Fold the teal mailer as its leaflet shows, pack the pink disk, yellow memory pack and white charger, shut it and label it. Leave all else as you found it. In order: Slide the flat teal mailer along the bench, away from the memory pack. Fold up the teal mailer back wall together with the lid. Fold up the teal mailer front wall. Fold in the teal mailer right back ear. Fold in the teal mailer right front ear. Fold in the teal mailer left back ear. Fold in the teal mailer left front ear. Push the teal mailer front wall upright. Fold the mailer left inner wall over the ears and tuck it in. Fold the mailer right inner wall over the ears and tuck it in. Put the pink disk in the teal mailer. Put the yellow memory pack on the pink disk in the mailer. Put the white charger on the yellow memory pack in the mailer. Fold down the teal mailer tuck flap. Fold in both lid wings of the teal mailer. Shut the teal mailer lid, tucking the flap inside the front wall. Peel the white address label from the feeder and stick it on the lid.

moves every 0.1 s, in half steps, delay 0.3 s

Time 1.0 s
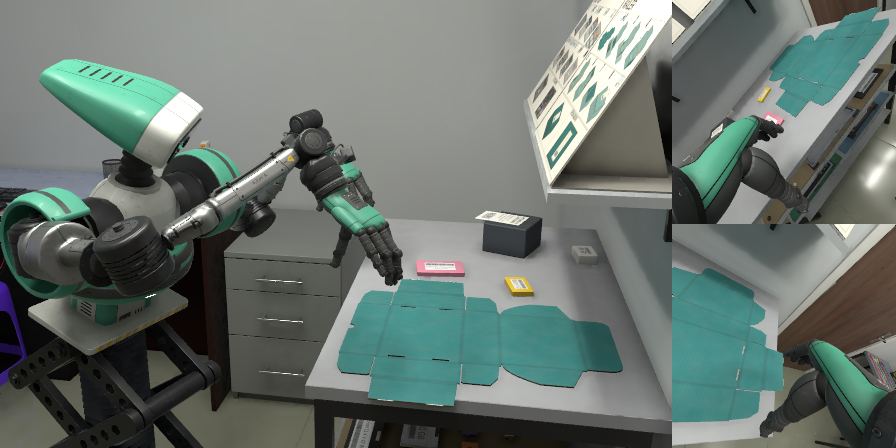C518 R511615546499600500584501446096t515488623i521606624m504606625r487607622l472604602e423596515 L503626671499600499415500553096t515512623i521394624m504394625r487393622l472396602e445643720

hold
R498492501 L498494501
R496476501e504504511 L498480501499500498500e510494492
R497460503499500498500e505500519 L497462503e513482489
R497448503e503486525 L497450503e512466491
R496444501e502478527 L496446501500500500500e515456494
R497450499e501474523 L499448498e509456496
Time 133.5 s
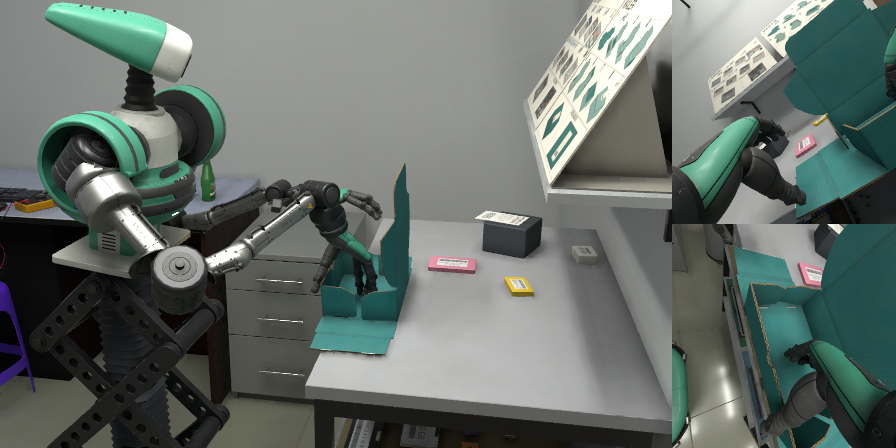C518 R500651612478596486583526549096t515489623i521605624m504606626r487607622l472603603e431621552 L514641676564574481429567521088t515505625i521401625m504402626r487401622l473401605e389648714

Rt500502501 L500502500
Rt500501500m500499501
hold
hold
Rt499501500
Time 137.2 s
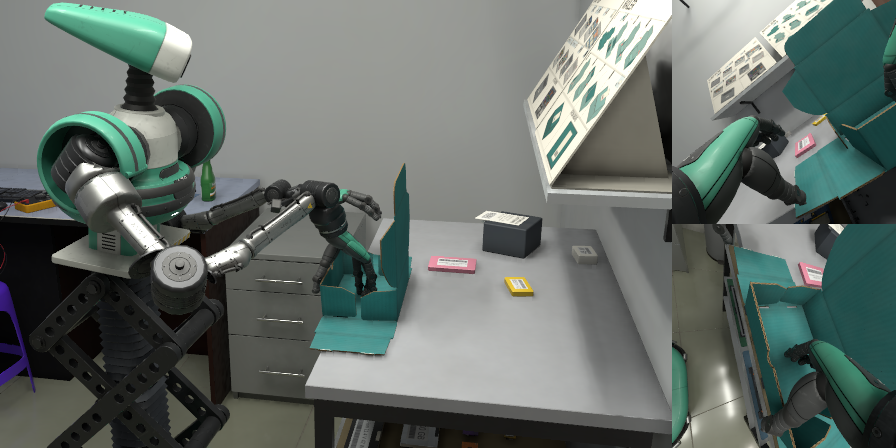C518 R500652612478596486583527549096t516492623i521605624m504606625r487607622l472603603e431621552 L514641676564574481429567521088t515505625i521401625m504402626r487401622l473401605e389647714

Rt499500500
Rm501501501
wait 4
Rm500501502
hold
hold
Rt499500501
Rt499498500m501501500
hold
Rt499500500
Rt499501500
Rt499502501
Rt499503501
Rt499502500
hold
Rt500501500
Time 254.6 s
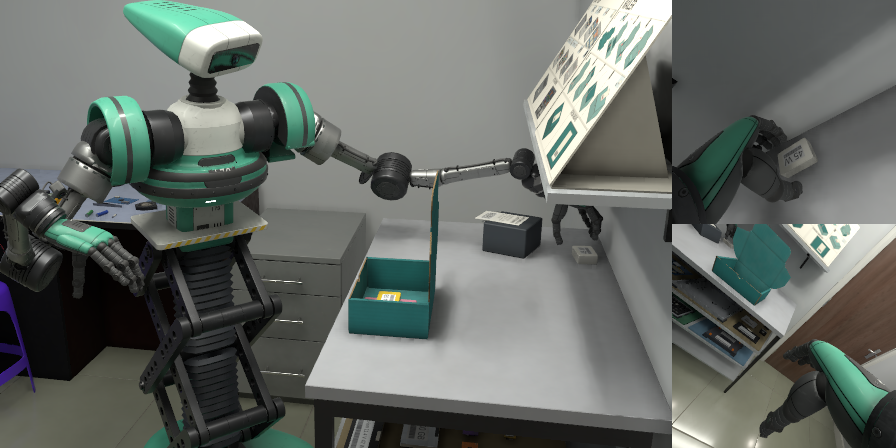C518 R401625552521598497597479485096t515488623i521601626m504606625r488607622l472604603e343635613 L643646676516599499401516506066t515493624i521413625m504413625r487412621l473412610e535616713

L518532502500502500500
L511528500
L504522500
L503516501
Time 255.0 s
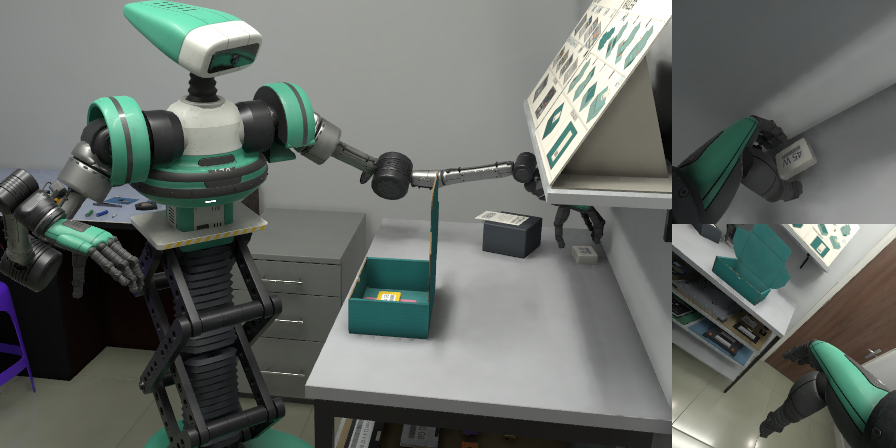C518 R401625552521598497597479485096t515488623i521601626m504606625r488607622l472604603e343635613 L645650676515599499401515507066t515493624i521413625m504413625r487412621l473412610e536615710

hold
L500502500
hold
hold
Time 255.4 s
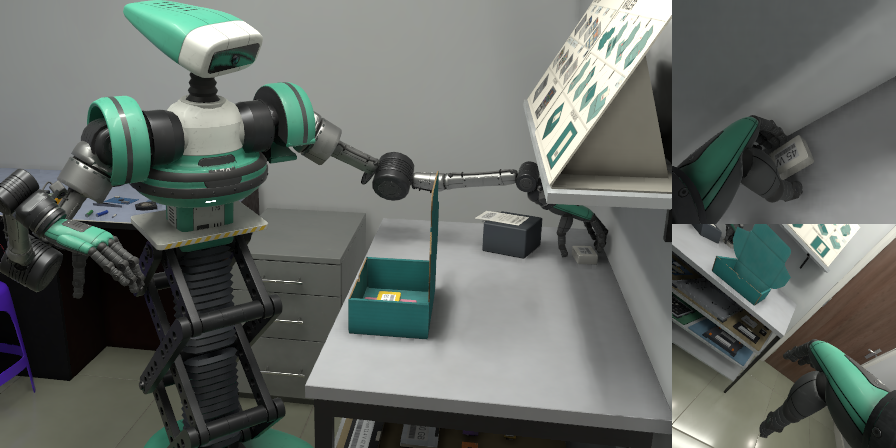C518 R401625552521598497597479485096t515488623i521601626m504606625r488607622l472604603e343635613 L646655676515599499401515507066t515493624i521413625m504413625r487412621l473412610e536615709

hold
hold
hold
L498498501
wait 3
Lt500494500i500505500m500506500r500506500l499502500
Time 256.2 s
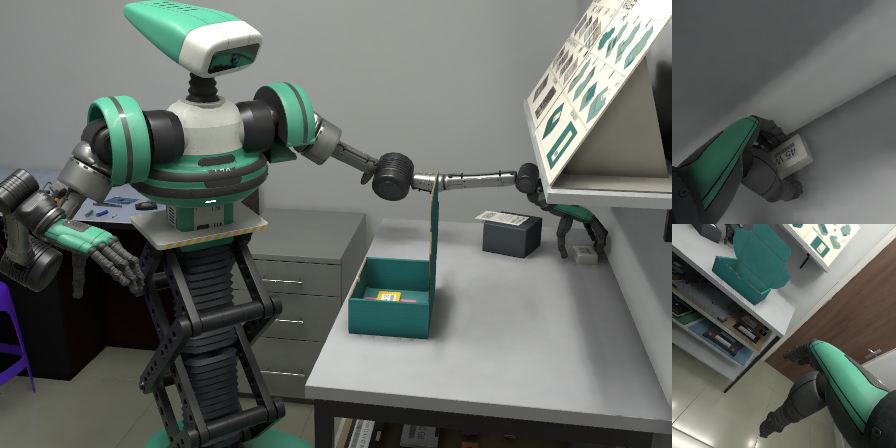C518 R401625552521598497597479485096t515488623i521601626m504606625r488607622l472604603e343635613 L646655676516599499402516507066t515493624i521413625m504413625r487412621l473412610e535616710

Lt500489500i500511500m500511500r500511500l499508500
Lt500488500i500512500m500512500r500512500l499508499
Lt500489500i500512500m500498500r500512500
Lt500494500i500504500m500497500r500505500l500505499
Lt500498500i500501500m500501500r500501500
Lt501491498i500504499m500507499r500501500
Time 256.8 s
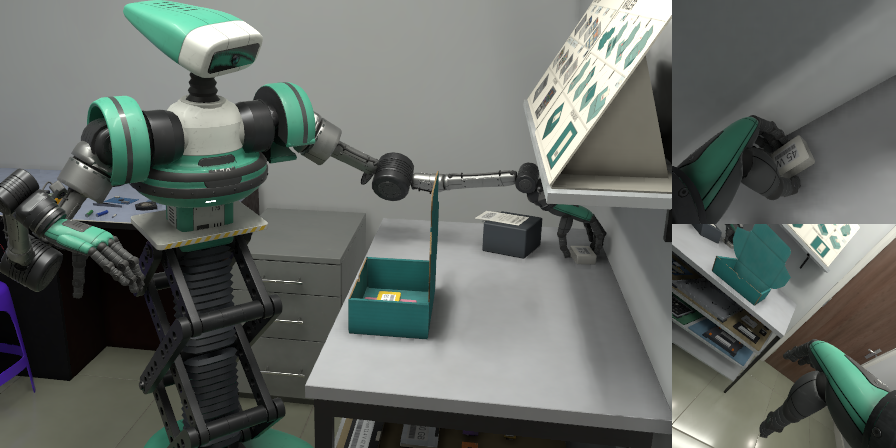C518 R401625552521598497597479485096t515488623i521601626m504606625r488607622l472604603e343635613 L646655676516599499401516507045t515483624i521423626m504423625r487423621l472421610e535616710

Lt501485497i500507498m500508499r500502500
Li500508498
Lt500483497i500511498m500506499l500503500
Lr500503499
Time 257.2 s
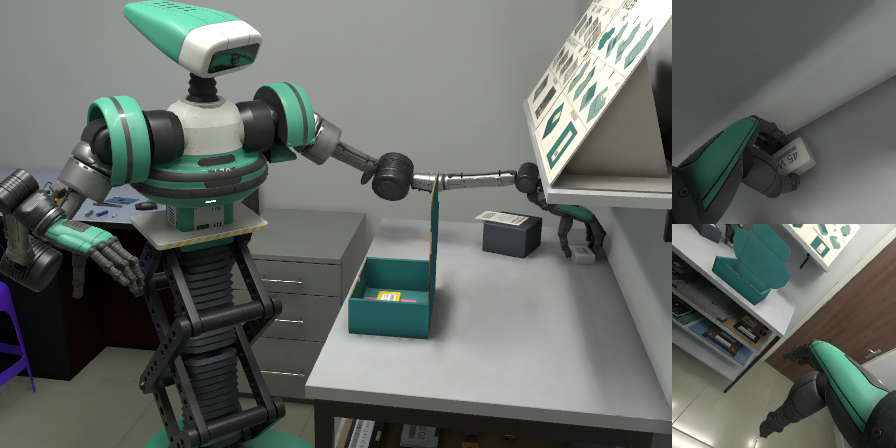C518 R401625552521598497597479485096t515488623i521601626m504606625r488607622l472604603e343635613 L646655676516599499401516507044t515482625i521424626m504422625r487425622l472425609e535616710

Ll500503500
hold
L497492499
L491476499
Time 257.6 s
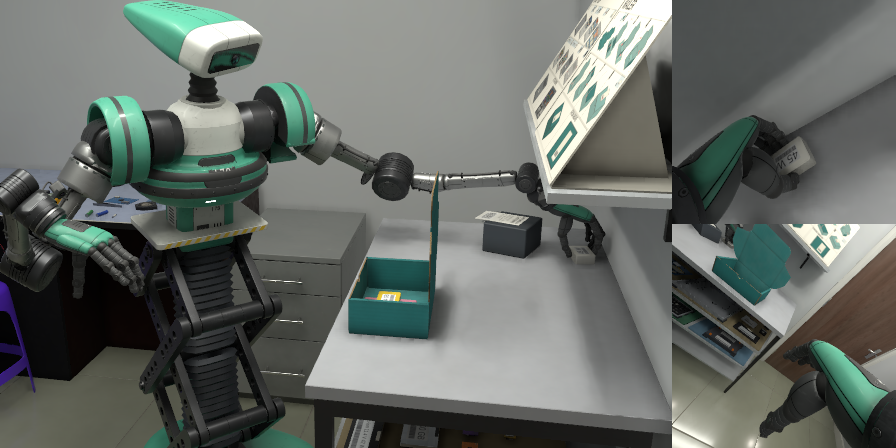C518 R401625552521598497597479485096t515488623i521601626m504606625r488607622l472604603e343635613 L646655676516599499401516507042t515482624i521425625m504425625r487425622l472428609e536616710

L481456497499500496500
L468436491499500492500
L457422495496500480500
L451414511492502462500
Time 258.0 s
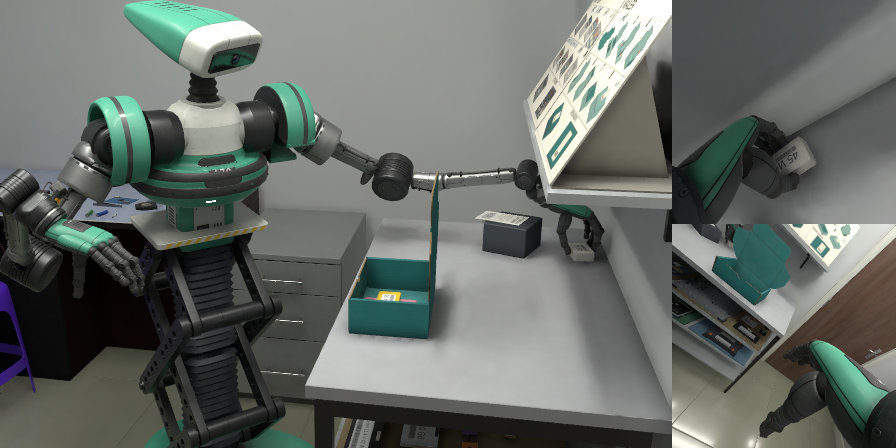C518 R401625552520598497597479485096t515488623i521601626m504606625r488607622l472604603e343635613 L645652676516599499402516507042t515482624i521425625m504425625r487426621l472428609e535616711

L442418521489508455500
L431430521493516460500
L416448516499526475500
L403470506505540491500
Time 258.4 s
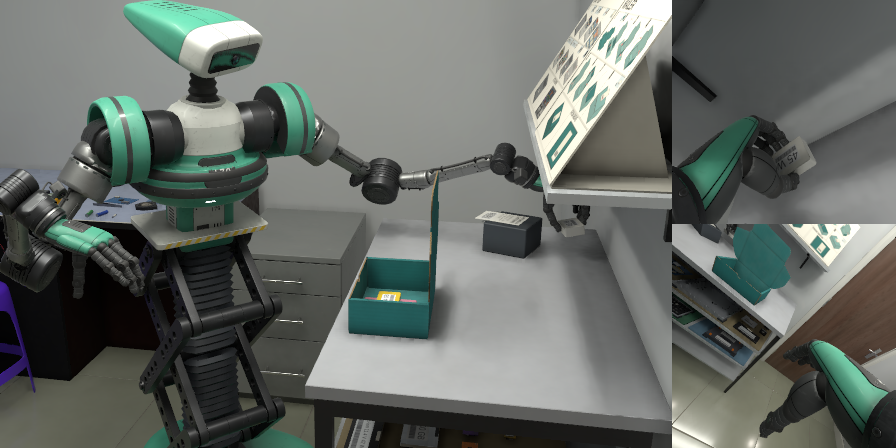C518 R401625552521598497597479485096t515488623i521601626m504606625r488607622l472604603e343635613 L635633677540592493409540508042t515482624i521425625m504425625r487426621l472428609e526625727

L394486499510550503500
L389494496512554508500
L386496495513556512500
L384498494513558512500
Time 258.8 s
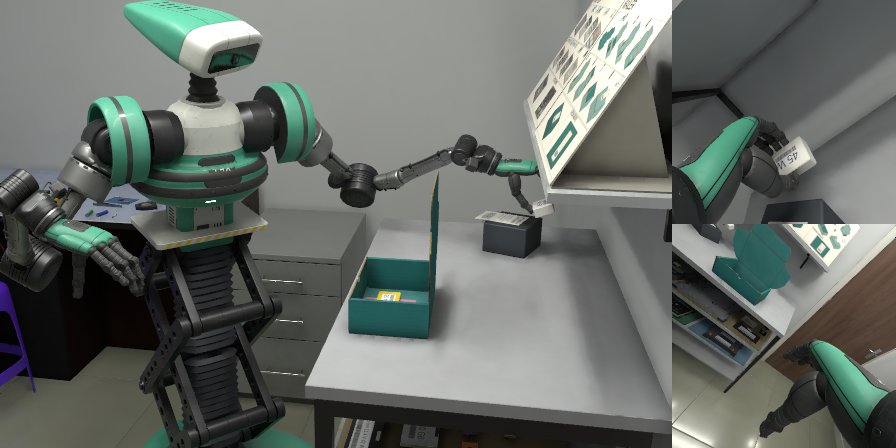C518 R401625552521598497597479485096t515488623i521601626m504606625r488607622l472604603e343635613 L616625678546587483419549532042t515482624i521425625m504425625r487426621l472429609e512629742

L386498493513558512500
L386498493514558514500
L386498493514558514500
L388498493513558512500
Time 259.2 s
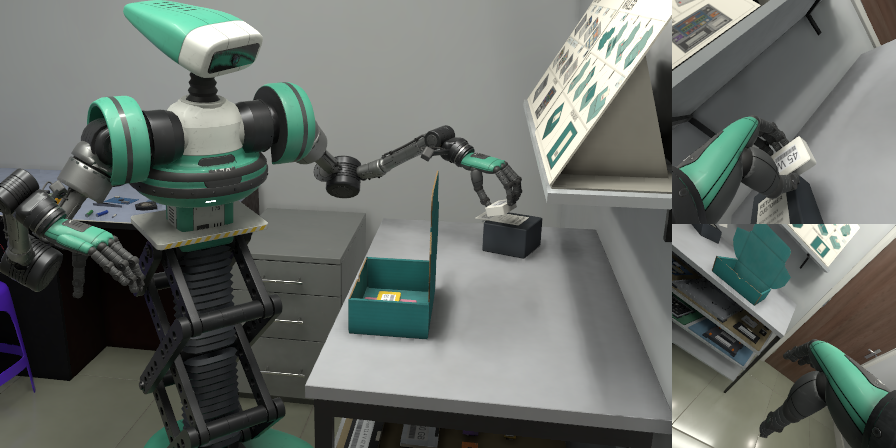C518 R401625552521598497597479485096t515488623i521601626m504606625r488607622l472604603e343635613 L591625676530592476436538567042t515482624i521425625m504425625r487426621l472429609e503626753

L388498493513558512500
L387498491513558512500
L412500494511544511500
L458498497505522507500
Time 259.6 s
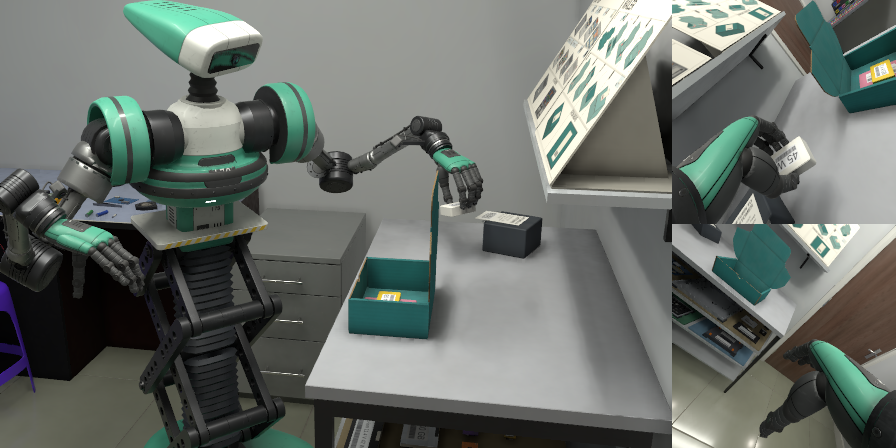C518 R401625552521598497597479485096t515488623i521601626m504606625r488607622l472604603e343635613 L566624675512596476468526591042t515482624i521425625m504425625r487426621l472429609e499624757

L489498500
Lt499483497i499509499r501502500
hold
B500498502
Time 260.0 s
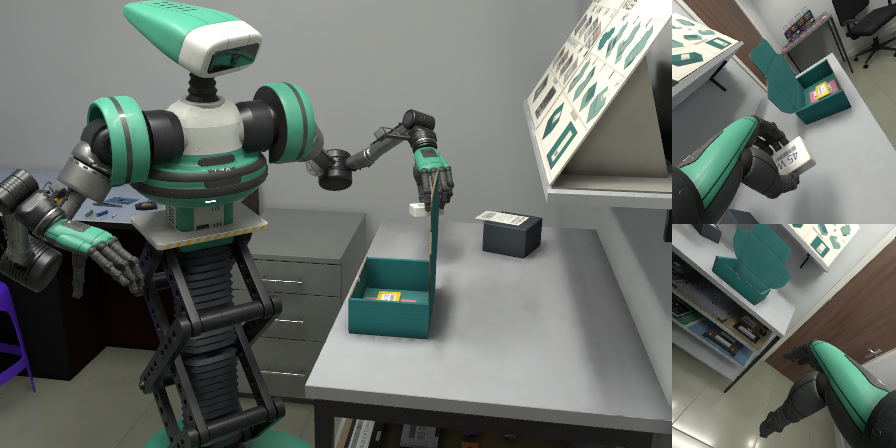C518 R401625552521598497597479485096t515488623i521601626m504606625r488607622l472604603e343635613 L554624674503598479486521597042t515482624i521425625m504425625r487426621l472429609e499623758

B500494510
B501488521
B501481533
B502475543
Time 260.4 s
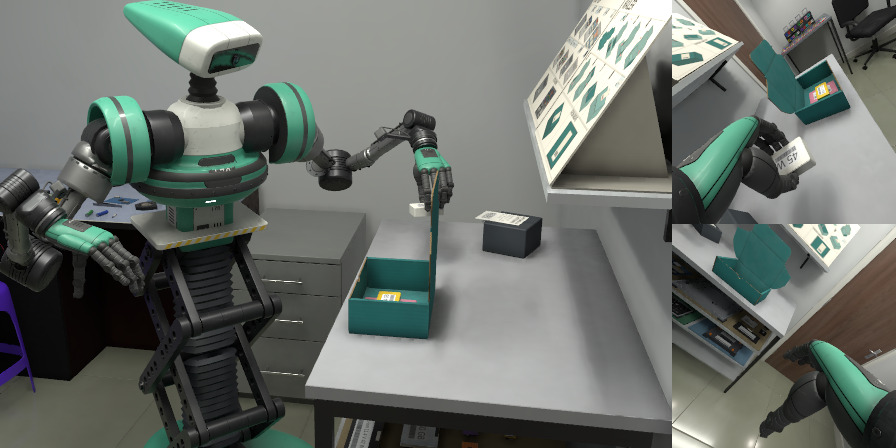C518 R401624552520598497597479485096t515488623i521601626m504606625r488607622l472604603e343635613 L553624674503598479485521597042t514482624i521425625m504425625r488425622l472429609e499623758

B502470553
B503466561
B503462567
B504459572
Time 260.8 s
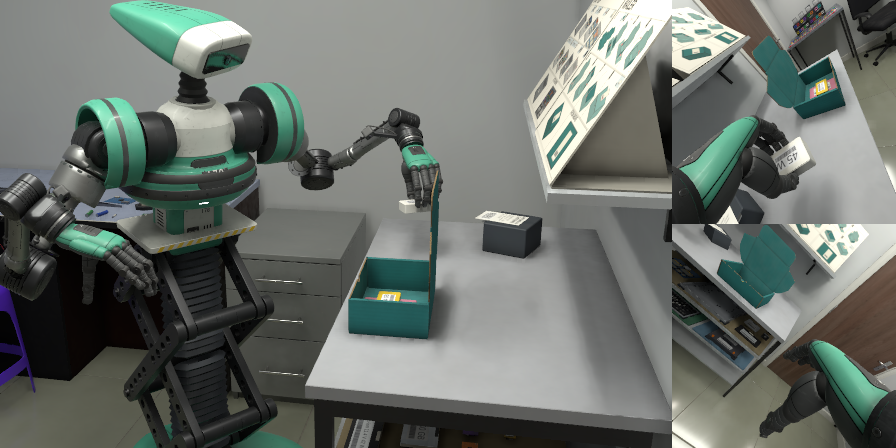C518 R410624544521598499598479498096t515488623i521601626m504606625r488607622l472604603e344635596 L545624685505598480473521594042t514482624i521425625m504425625r488425622l472429609e480623761

B504456576
B504455579
B504455579
B504457578
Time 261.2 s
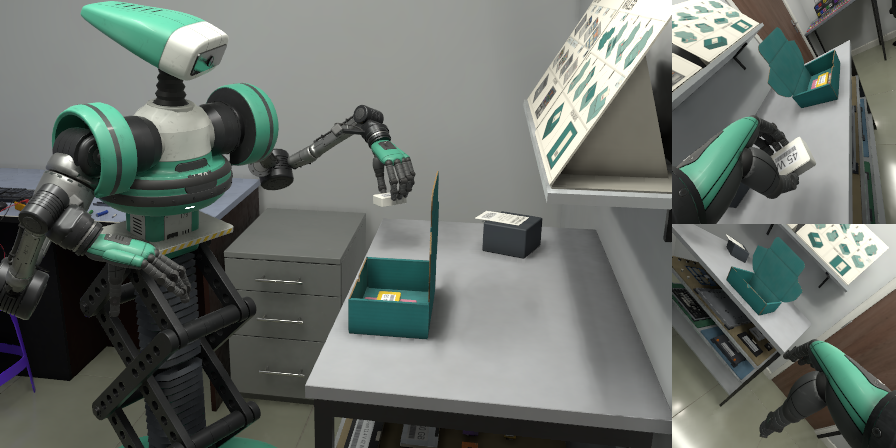C518 R427624534520598504596479519096t515488623i521601626m504606625r488607622l472604603e351635571 L528624701510598481453521586042t514482624i521425625m504425625r488425622l472429609e449623761

B504458575
B504461570
Lt501482496 B503464563
B502468556
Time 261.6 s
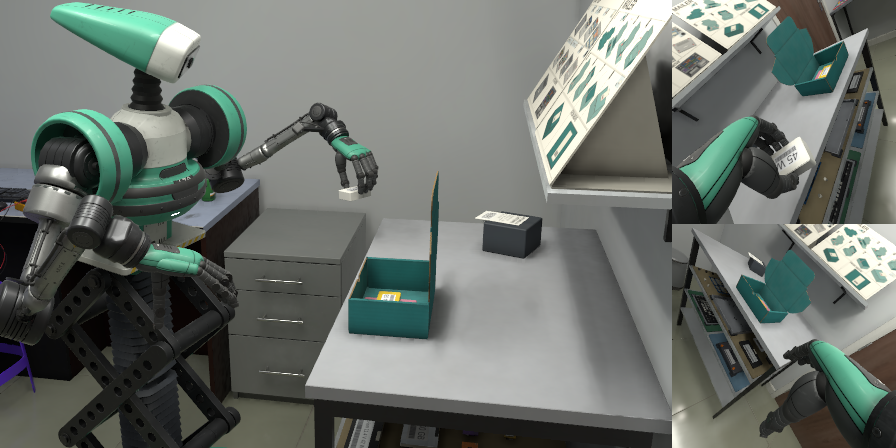C518 R447625527519598509589479541096t515488623i521601626m504606625r488607622l472604603e365635545 L507624713514598484435521573042t514482624i521425625m504425625r488425622l472429609e415623753

B502473547
B501479537
B500485526
B500492515
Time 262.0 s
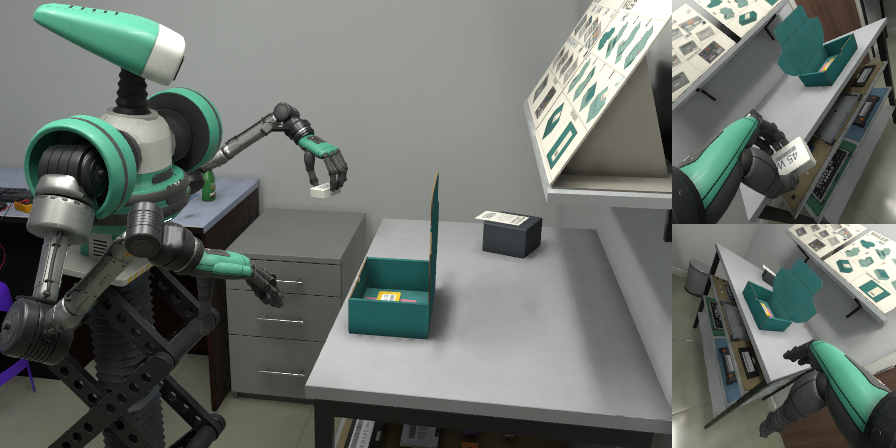C518 R462625525517598512581479555096t515488623i521601626m504606625r488607622l472604603e379635529 L490624718517598487423521560042t515482624i521425625m504425625r488425622l472429609e393623742

hold
hold
hold
hold
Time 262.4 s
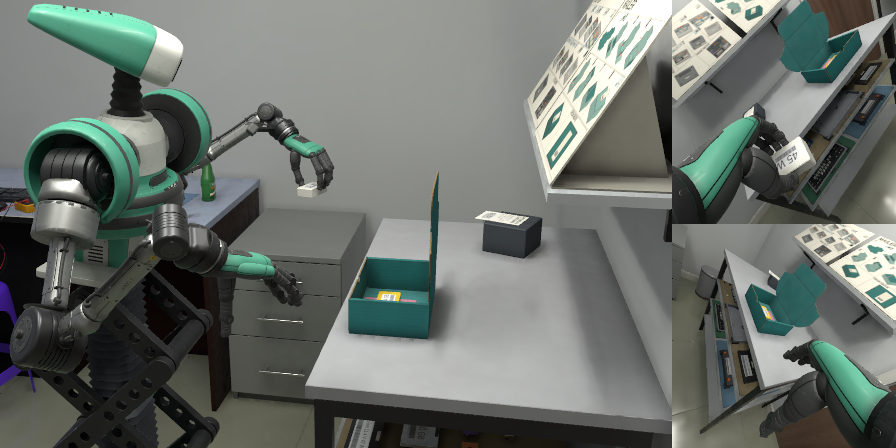C518 R467625525517598513578479560096t515488623i521601626m504606625r488607622l472604603e384635525 L484624719517598488420521556042t515482624i521425625m504425625r488425622l472429609e386623738

L499498498
hold
hold
hold
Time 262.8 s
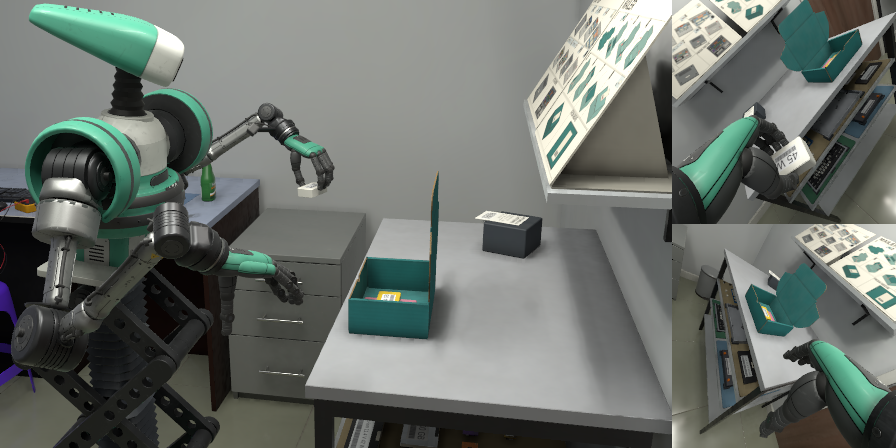C518 R467625525517598513578479559096t515488623i521601626m504606625r488607622l472604603e384635525 L485624720517598488420521556042t515482624i521425625m504425625r488425622l472429609e386623738

Le505508496
Le519530482
L498498501e533546470
L501498502e540550465
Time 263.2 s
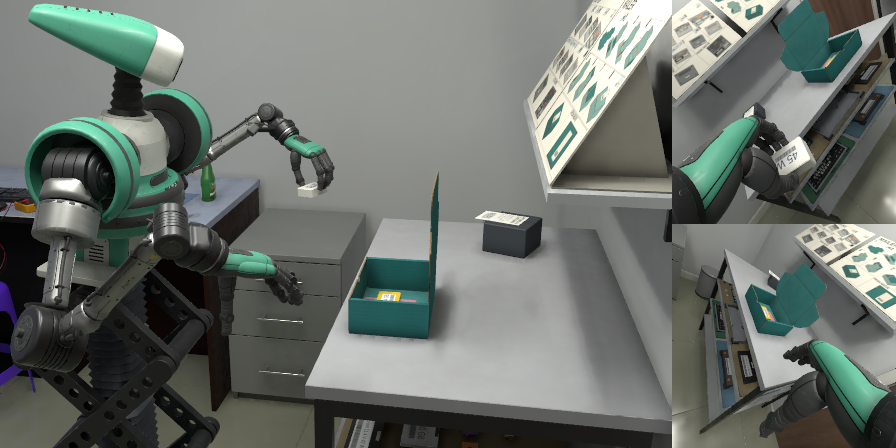C518 R467625525517598513578479559096t515488623i521601626m504606625r488607622l472604603e384635525 L485624720517598488420521556042t515482624i521425625m504425625r488425622l472429609e387624738

Le544548463
Le547544460
L498498501500498500500e548542458
L499498503e552538456
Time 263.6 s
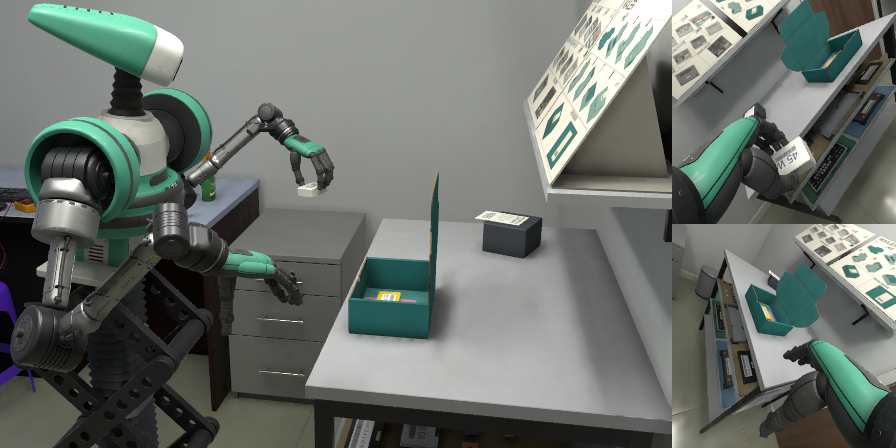C518 R467625525517598513578479559096t515488623i521601626m504606625r488607622l472604603e384635525 L485624720517598487420521557042t515482624i521425625m504425625r488425622l472429609e395634731

Le541526467
hold
L500498500
hold
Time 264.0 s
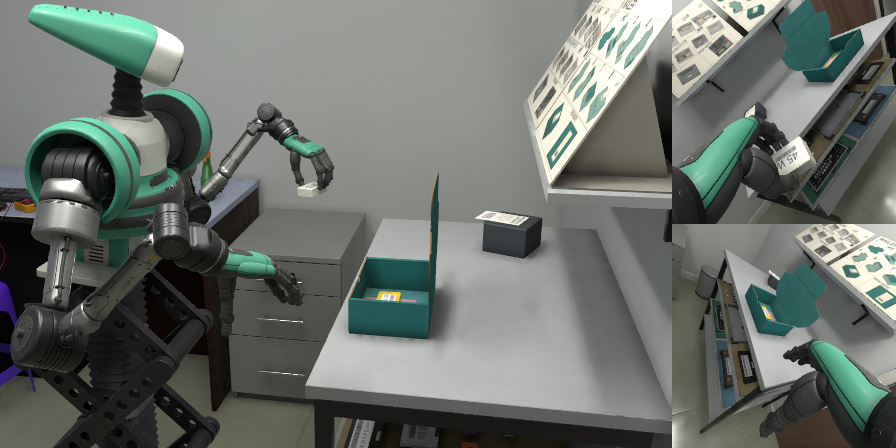C518 R467625525517598513578479559096t515488623i521601626m504606625r488607622l472604603e384635525 L485624720517598487420522556042t515482624i521425625m504425625r488425622l472429609e405642722

hold
L503498492
L526502456500496500500e489490515
L549506418500492500500e498488518
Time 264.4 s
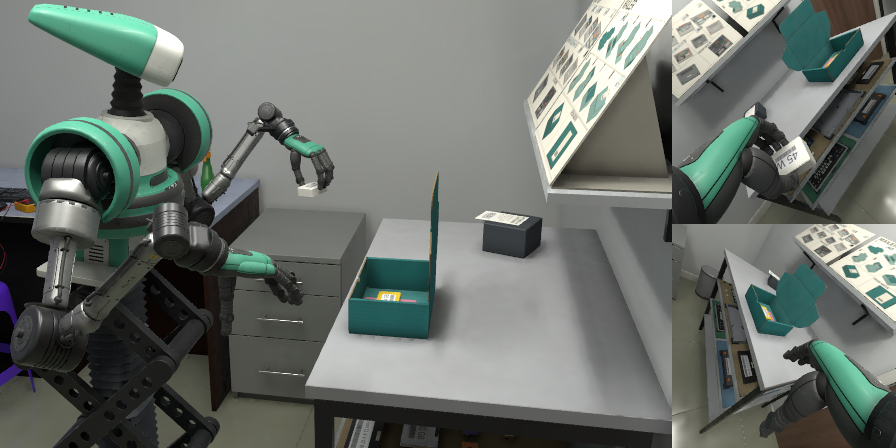C518 R467624525517598513578479559096t515488623i521601626m504606625r488607622l472604603e384635525 L485624720517598487420521556042t515482624i521425625m504425625r488425622l472429609e405642722

L557506400500490500500e521494509
L560504395500490500500e539496502
L562506394500490500500
L560506397499490498500
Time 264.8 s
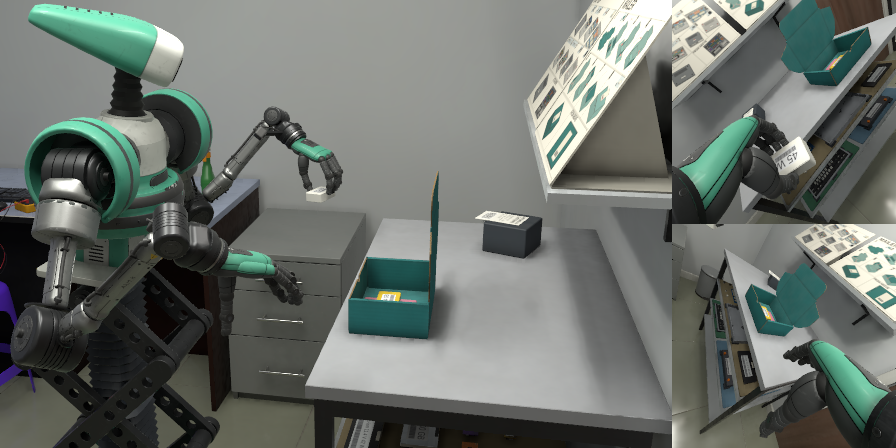C518 R467624525517598513578479559096t515488623i521601626m504606625r488607622l472604603e384635525 L492625709517598488418520553042t515482624i521425625m504425625r488425622l472429609e404640724

L560506397497490499500
L560504397498490501500e578496480
L562504396500490500500e583498465
L562506396499490498500e580498453
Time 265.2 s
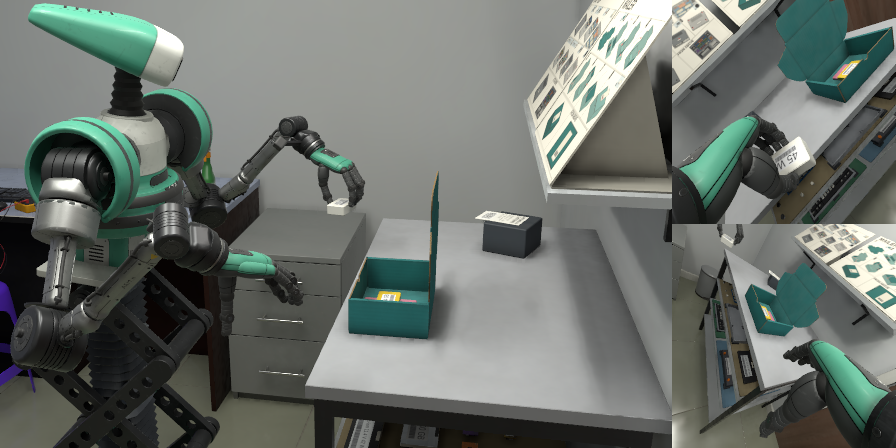C518 R467625525517598512578479559096t515488623i521601626m504606625r488607622l472604603e384635525 L505627686516598491414519547042t515482624i521425625m504425625r488425622l472429609e415639725

L562506396497490499500t502483496i500509498r499502499e579498443
L560506397497490499500e574498432
L559504397500490500500
L554504397500488500500
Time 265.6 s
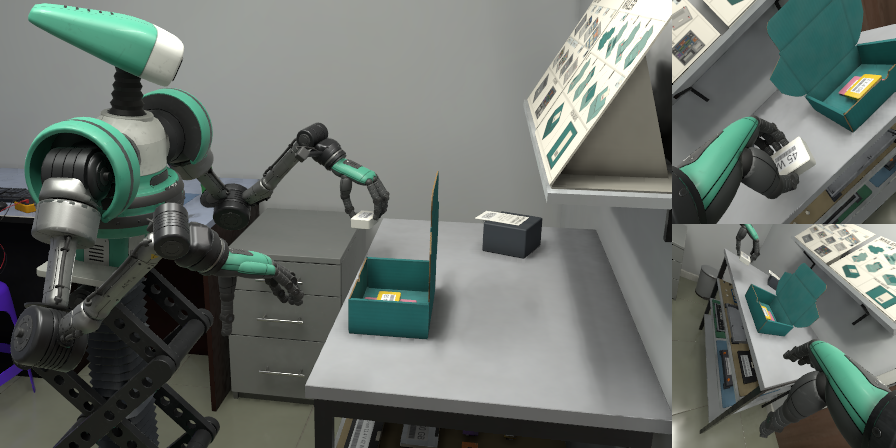C518 R467625525517598512578479559096t515488623i521601626m504606625r488607622l472604603e384635525 L520629662516598492410518539042t515482624i521425625m504425625r488425621l472429609e437637715

L541504396499488498500
L526504397499490498500t500483497r500501500
L508502400498490501500
L494502402498490501500
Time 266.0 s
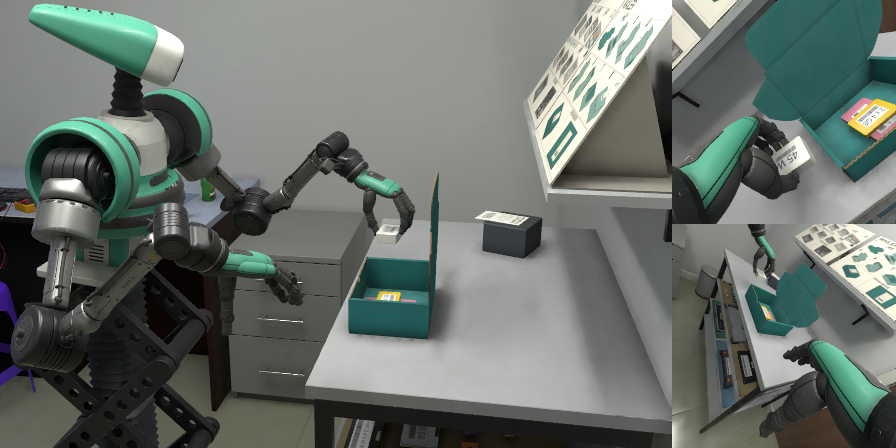C518 R467625525517598512578479559096t515488623i521601626m504606625r488607622l472604603e384635525 L531631640516599495407517532042t516481624i521425625m504425625r487426621l472429609e450635699

L485502401500490500500e528480450
L482502400500490500500e540462469
L483502401499490503500e544452470
L484502410499492503500e540452465
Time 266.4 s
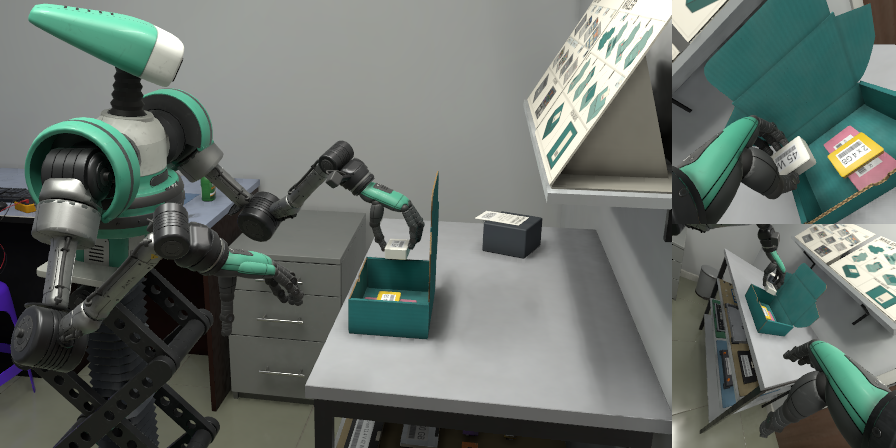C518 R467625525517598513578479559096t515488623i521601626m504606625r488607622l472604603e384635525 L531632618516599496405516525042t516482624i521425625m504425625r487425621l472429609e456633685

L490502446e524470478
L495500483t499483497e509490494
L498498501
hold
